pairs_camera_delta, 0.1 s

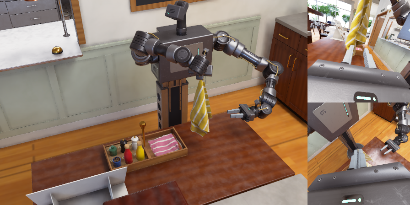R 239 -144 1594, 19 9 98, 98 9 -20, 2. L 435 64 1795, -97 7 -23, -23 -55 80, 31. Base. Camera 1272, -4 -82 -57

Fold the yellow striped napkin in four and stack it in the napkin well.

R: position x=+0 y=-3 z=+4 rotation rx=-0.4 ry=-7.8 rz=-5.4 grip=+2 | L: position x=+0 y=+0 z=+0 rotation rx=+0.0 ry=+0.3 rz=+0.2 | base forward=+0 left=+0 turn_left=+0.0
